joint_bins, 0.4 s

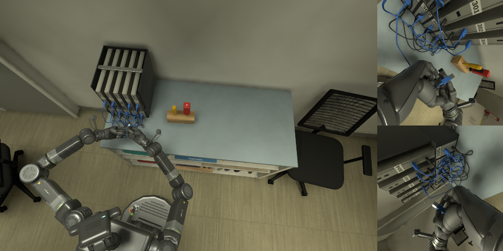R joints 65 -1 -54 75 76 -31 128, 573 245 215, 4 89 45, 45 38 -81, 3, tips 20 34 106, 18 57 108, 6 45 63, -10 43 56, -22 42 51. L joints 111 72 -103 105 115 -37 110, 558 228 201, 29 -95 -10, -51 -25 83, 18, tips 17 -24 107, 17 -70 108, 6 -43 74, -10 -41 66, -22 -39 60. Torso joints 195. Base. Camera 295 -242 1354, 34 11 -93, 33 -95 1

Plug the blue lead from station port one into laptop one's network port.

128 128 128 128 128 128 128 0 128 128 128 128 128 128 128 128 128 128 128 128 128 128 128 128 128 128 128 128 128 128 47 128 128 128 128 128 128 128 128 128 128 128 128 128 128 128 128 128 128 128
